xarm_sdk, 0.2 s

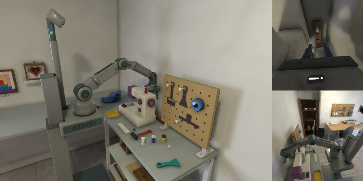R 717 -48 188, -1 -30 -95, 100 0 0, 38. Base. Camera -166 -1123 722, 50 81 -31, 85 -52 1
arm.set_servo_cartesian([716.9, -47.7, 187.9, -179.7, 17.7, 89.9])
arm.set_gripper_position(290)
base.move(0.0, 0.0, 0.0)

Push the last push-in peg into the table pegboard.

arm.set_servo_cartesian([716.0, -40.9, 151.9, -179.9, 17.7, 89.8])
base.move(0.1, 0.0, 0.0)
